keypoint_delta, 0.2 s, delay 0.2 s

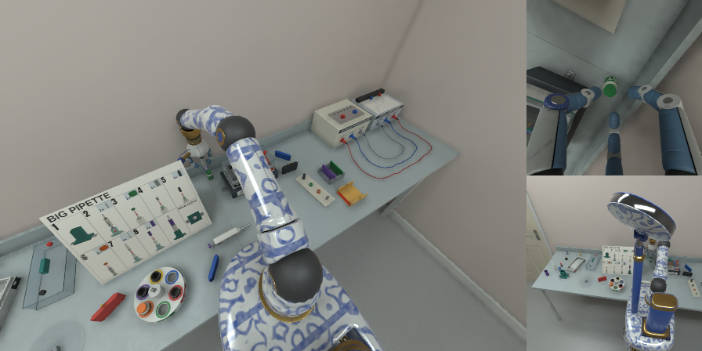R -273 694 612, 1 100 0, -47 0 88, 45, tips 0 -30 146, 26 15 146, -27 15 147. Base. Camera 1598, 0 78 62, 100 0 0

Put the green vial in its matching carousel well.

R500505500501501497497500504t500500500i500500500m500501500 B500500500
